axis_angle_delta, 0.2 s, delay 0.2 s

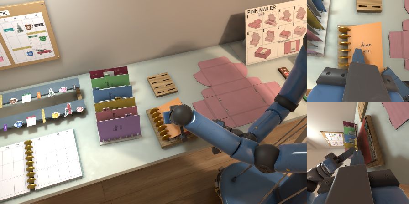R 467 -190 77, 75 -62 -20, -32 -8 -95, 1. L 568 -227 79, 2 -56 -82, -100 -5 0, 0. Base. Camera 759 470 1035, -10 -64 -77, -99 12 3

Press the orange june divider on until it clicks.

right position: 0.0 0.0 0.0; rotation: -0.59 -0.68 0.44 0.1; gripper: 0.0
left position: 0.1 -0.2 -0.7; rotation: -0.66 -0.70 0.29 0.2; gripper: 0.0
base: 0.0 0.0 0.0
